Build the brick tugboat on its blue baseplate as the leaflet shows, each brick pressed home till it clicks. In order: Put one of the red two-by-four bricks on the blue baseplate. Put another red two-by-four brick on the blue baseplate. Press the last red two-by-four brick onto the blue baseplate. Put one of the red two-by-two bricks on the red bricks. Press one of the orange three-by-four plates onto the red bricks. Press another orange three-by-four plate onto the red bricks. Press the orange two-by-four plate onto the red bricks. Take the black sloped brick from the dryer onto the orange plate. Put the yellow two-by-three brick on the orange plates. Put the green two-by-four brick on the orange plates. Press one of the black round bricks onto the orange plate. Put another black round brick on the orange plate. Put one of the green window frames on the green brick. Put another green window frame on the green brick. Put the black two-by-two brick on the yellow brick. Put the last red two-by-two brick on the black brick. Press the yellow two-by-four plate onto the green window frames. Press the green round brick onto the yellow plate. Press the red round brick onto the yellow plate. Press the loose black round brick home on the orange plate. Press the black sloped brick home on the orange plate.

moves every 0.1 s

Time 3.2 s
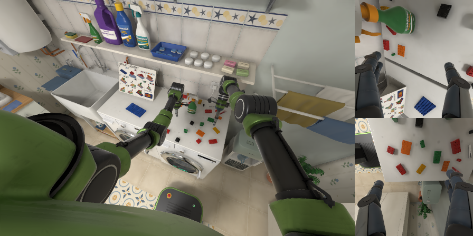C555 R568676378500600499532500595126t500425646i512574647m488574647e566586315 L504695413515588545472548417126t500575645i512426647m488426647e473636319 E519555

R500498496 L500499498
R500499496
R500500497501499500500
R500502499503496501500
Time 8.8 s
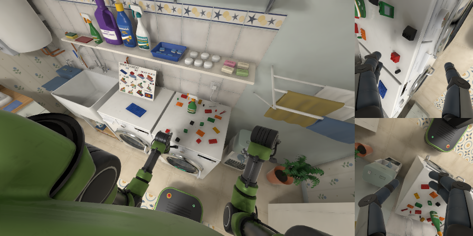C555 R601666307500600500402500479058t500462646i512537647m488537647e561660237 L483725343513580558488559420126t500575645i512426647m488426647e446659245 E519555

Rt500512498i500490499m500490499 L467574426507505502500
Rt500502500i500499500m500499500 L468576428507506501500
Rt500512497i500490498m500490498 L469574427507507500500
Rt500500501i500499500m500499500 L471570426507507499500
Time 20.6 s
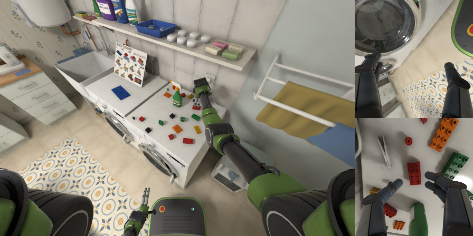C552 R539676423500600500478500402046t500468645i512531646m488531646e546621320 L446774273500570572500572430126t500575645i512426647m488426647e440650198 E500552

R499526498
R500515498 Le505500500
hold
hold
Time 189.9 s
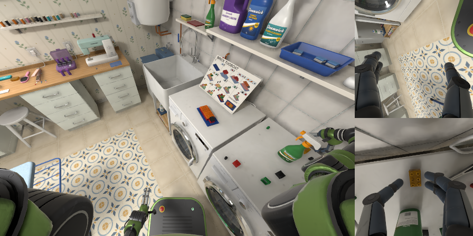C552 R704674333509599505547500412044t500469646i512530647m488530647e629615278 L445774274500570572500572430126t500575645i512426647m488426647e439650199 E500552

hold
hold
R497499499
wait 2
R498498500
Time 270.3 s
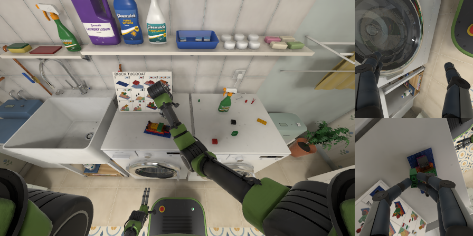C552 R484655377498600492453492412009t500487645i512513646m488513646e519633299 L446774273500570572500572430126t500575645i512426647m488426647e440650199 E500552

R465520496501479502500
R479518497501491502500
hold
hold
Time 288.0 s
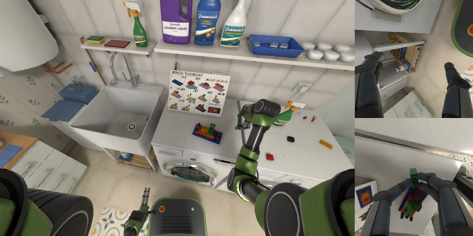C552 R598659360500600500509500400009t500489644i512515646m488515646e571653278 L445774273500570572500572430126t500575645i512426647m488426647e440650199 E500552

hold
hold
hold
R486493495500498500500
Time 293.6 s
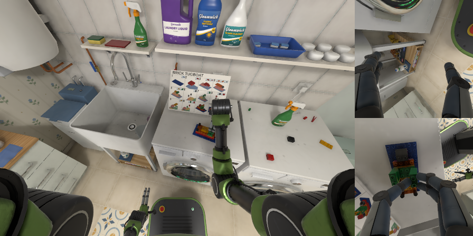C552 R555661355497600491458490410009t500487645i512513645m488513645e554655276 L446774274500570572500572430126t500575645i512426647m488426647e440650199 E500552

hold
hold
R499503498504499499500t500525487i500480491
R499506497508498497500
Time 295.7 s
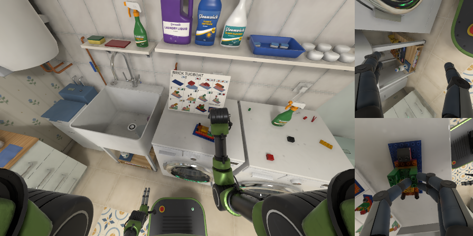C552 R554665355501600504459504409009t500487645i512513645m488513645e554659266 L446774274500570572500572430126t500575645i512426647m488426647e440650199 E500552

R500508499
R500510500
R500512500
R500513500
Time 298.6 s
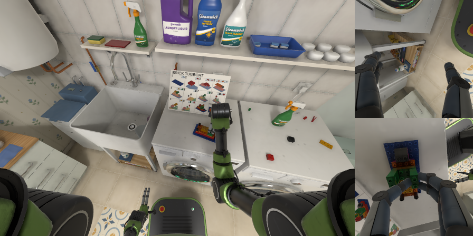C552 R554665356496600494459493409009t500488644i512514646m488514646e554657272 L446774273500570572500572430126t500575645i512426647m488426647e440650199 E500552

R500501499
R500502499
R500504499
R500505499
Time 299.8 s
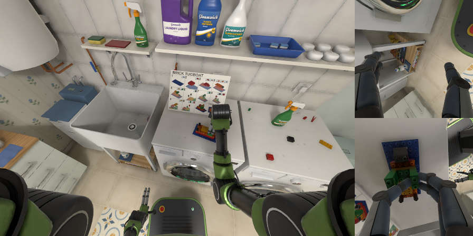C552 R555667356495600494459492409009t500488644i512514646m488514646e555657272 L446774274500569572500572431126t500575645i512426647m488426647e440650200 E500552

R500500499
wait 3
R500500499t500513494i500489496m500489496
Rt500501500i500499500m500499500
R500499499t500499500i500501500m500501500
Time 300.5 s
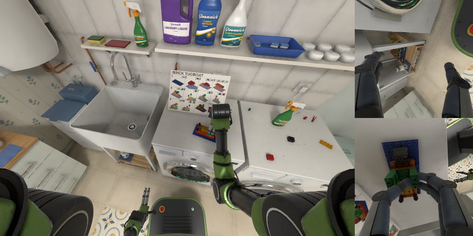C552 R554667356495600493459491409012t500486644i512516646m488516646e554657272 L446774274500570572500572430126t500575645i512426647m488426647e440650199 E500552

R500499499t500498500i500503500m500503500
R500496499t500497500i500503500m500503500
R502491499t500491500i500508500m500508500
R511481499t500482500i500513500m500513500
R525475498500502500500t500485501
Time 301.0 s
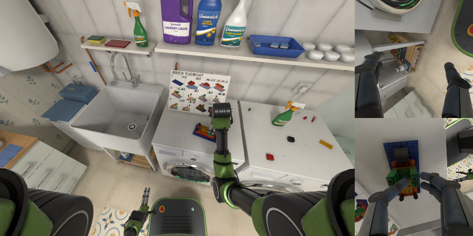C552 R555665356495600493459491409023t500481644i512521646m488521646e554657273 L446774274500570572500572430126t500575645i512426647m488426647e440650199 E500552

R546479497501507500500
R564488496501513500500
R577498495501520499500
R582503495501524499500
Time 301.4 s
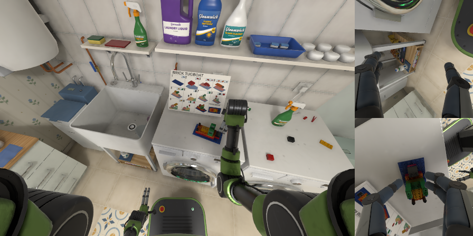C552 R574659355494600495448492415045t500468645i512530646m488530646e560656276 L446774274500570572500572430126t500575645i512426647m488426647e440650199 E500552

R583506495501527498500
R583506495501530498500
R583506494500532497500
R584506494500533497500
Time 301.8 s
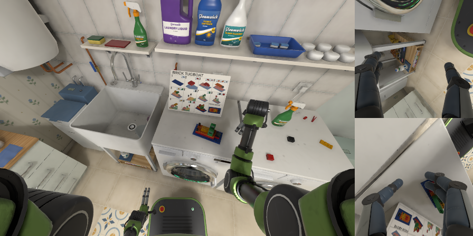C552 R602661354493600497423493437045t500468645i512530646m488530646e568654278 L446774274500570572500572430126t500575645i512426647m488426647e440650199 E500552

R584506495500534497500
R583507495500534497500
R583506495500534496500
R583506495500534496500
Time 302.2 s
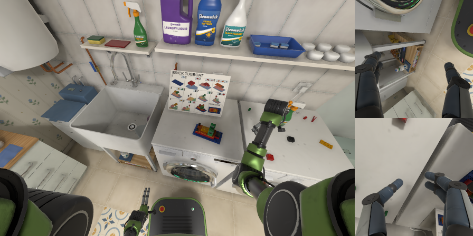C552 R630664352495600499404495471045t500468645i512530646m488530646e579650283 L445774274500570572500572430126t500575645i512426647m488426647e440650199 E500552

R583505495500533496500
R583506496500532496500
R583506495500530497500
R582506496499527497500
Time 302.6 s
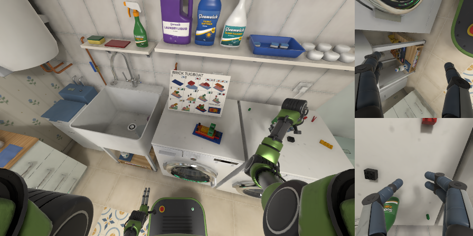C552 R659666351498600500400498509045t500468645i512530646m488530646e592641289 L445774273500570572500572430126t500575645i512426647m488426647e440650199 E500552

R578505495499524497500
R571506496500520497500
R558511496500513498500
R544514497
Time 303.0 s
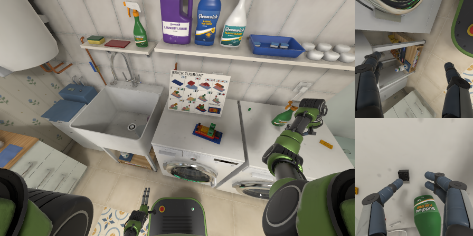C552 R681669349499600499405499532045t500468645i512530646m488530646e607626295 L445774273500570572500572430126t500575645i512426647m488426647e439650199 E500552

R525512498500502499500
R511506500
hold
hold
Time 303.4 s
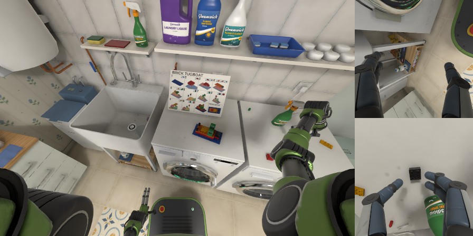C552 R690673349500600499406500535045t500468645i512530646m488530646e611621296 L445774273500570572500572430126t500575645i512426647m488426647e439650199 E500552

hold
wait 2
R499498500
R498497500
hold
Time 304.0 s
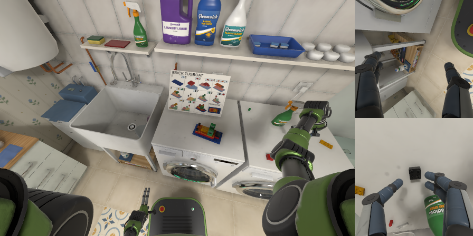C552 R690672349500600499406500535045t500468645i512530646m488530646e611621296 L445774273500570572500572430126t500575645i512426647m488426647e439650199 E500552

hold
hold
hold
R499513500
R499525501501500500500
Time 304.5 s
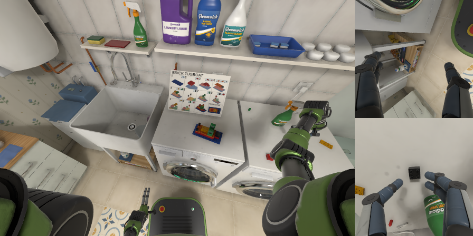C552 R690672349500600499406500535045t500468645i512530646m488530646e611621296 L445774273500570572500572430126t500575645i512426647m488426647e439650199 E500552

R499531501
R499526500
R499515499
R499507499
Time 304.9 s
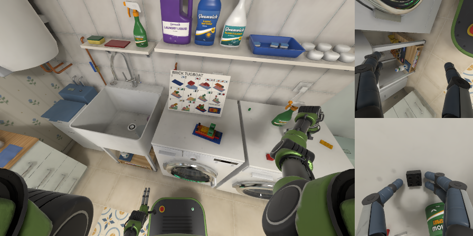C552 R690682350500600500406500535045t500468645i512530646m488530646e611621296 L445774273500570572500572430126t500575645i512426647m488426647e439650199 E500552

hold
R499499499
hold
Rt500504500i500497500m500497500
Rt500512500i500489500m500489500
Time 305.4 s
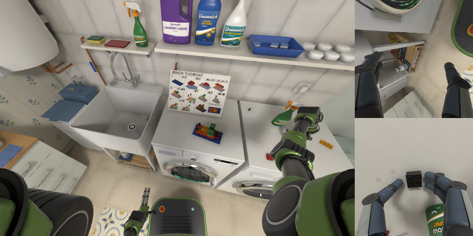C552 R690683350500600500406500535044t500469645i512530646m488530646e611621296 L445774273500570572500572430126t500575645i512426647m488426647e439650199 E500552

hold
Rt500511500i500489500m500489500
Rt500505498i500497499m500498499
Rt500515493i500490496m500490496
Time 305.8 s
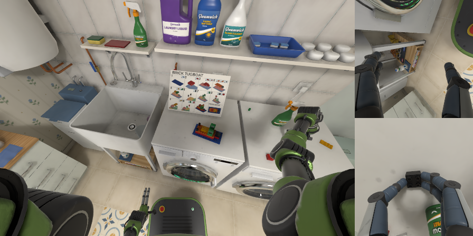C552 R690683350500600500406500535028t500477646i512522647m488522647e611621296 L445774273500570572500572430126t500575645i512426647m488426647e440650199 E500552

Rt500525488i500482493m500482493
Rt500526487i500479492m500479492
R499498499t500525489i500478492m500478492
R499495499
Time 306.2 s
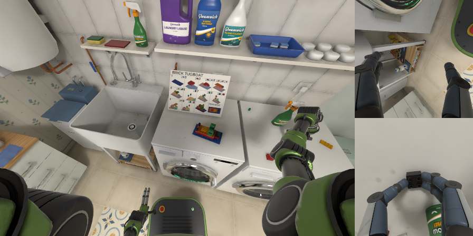C552 R690683350500600500406500535025t500480644i512523646m488523646e611621296 L445774273500570572500572430126t500575645i512426647m488426647e439650199 E500552

R499491499
R499485499
R499479499
R499474499
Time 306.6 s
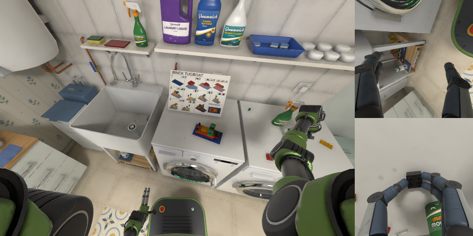C552 R690679350500600500406500535025t500480644i512523646m488523646e611621296 L445774273500570572500572430126t500575645i512426647m488426647e439650199 E500552

R499471500
R499478499
R499487499
hold
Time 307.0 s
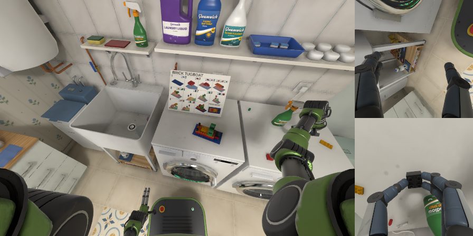C552 R690672350500600500406500535025t500480644i512523646m488523646e611621296 L445774273500570572500572430126t500575645i512426647m488426647e440650199 E500552

hold
hold
R490496500
R481493501
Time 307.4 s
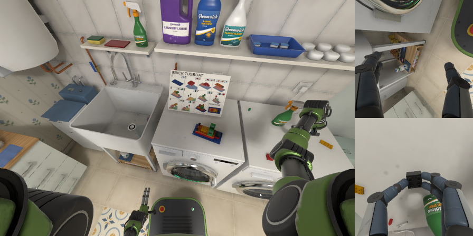C552 R689671350500600500406500535025t500480644i512523646m488523646e611621296 L445774273500570572500572430126t500575645i512426647m488426647e439650199 E500552

R470491503500499500500
R462491503500497500500
R451491505500493500500t500523490i500477491m500477491
R441491506500489500500
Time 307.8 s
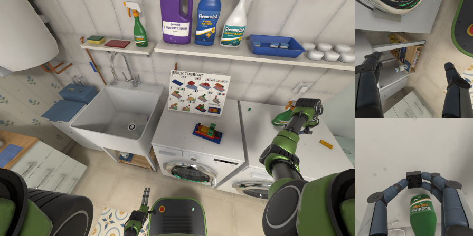C552 R676669352500600500405500530025t500480644i512523646m488522646e604630295 L445774273500570572500572430126t500575645i512426647m488426647e440650199 E500552

R430490507500483501500
R423490508500479501500
R419489508500476502500
R418489508500474502500
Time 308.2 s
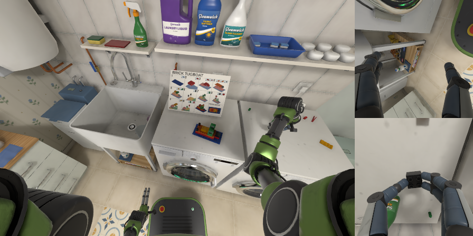C552 R650665355500600501400500507025t500480644i512522646m488522646e590641290 L445774273500570572500572430126t500575645i512426647m488426647e440650199 E500552

R418489508499473502500
R417489508499471502500
R417489509499470502500
R417489509500469502500
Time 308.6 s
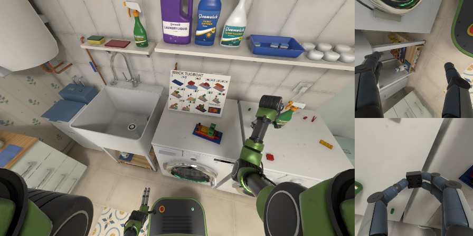C552 R623662358498600499404498473025t500480644i512522646m488522646e577648286 L445774273500570572500572430126t500575645i512426647m488426647e440650199 E500552

R418489509500469502500
R418489508499469502500
R418489508499470502500
R418489509499470502500
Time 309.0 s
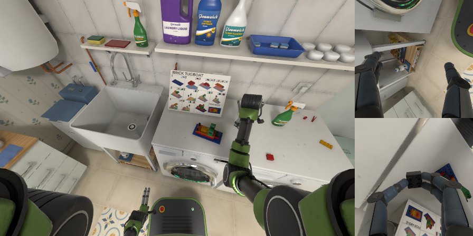C552 R595658361498600498419497441025t500480644i512522646m488522646e567652283 L446774274500570572500572430126t500575645i512426647m488426647e440650199 E500552

R418489509499471502500
R418489509499472502500
R419490509499475501500
R421491509500477501500
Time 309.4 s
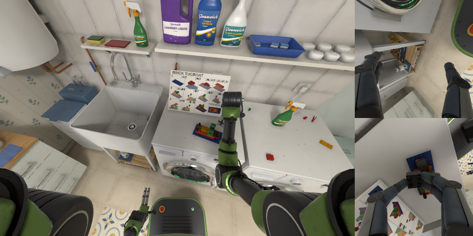C552 R567655364498600496442495419025t500480644i512522646m488522646e558652284 L446774274500570572500572430126t500575645i512426647m488426647e440650199 E500552

R430499507500481501500
R442509505500485501500
R460519503500490501500
R475525502500493501500
